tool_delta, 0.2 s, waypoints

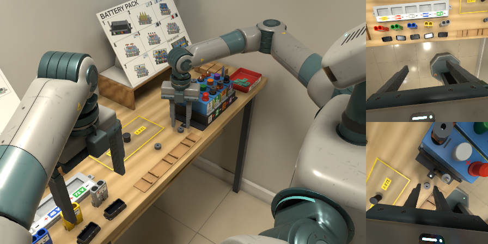R -5 762 959, 0 100 -1, 99 0 -14, 42. L -169 511 431, 0 100 0, 52 0 85, 128. Base. Camera 803, 0 62 79, 100 0 0

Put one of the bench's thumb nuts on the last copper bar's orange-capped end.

R500500506500500500500 L500500500 B500500500
